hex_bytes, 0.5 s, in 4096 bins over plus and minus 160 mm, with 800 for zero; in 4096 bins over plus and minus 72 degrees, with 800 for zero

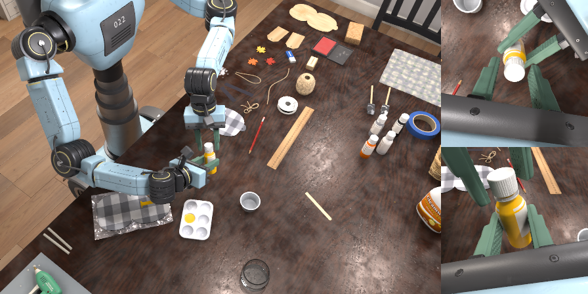R 14 1016 678, 60 41 69, 80 -28 -53, 32. L 8 965 697, 12 94 -32, -99 13 2, 39. Camera 1885, 4 81 58, 100 -4 0

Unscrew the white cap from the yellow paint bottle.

800800800800800800C338017FE806800800800F91
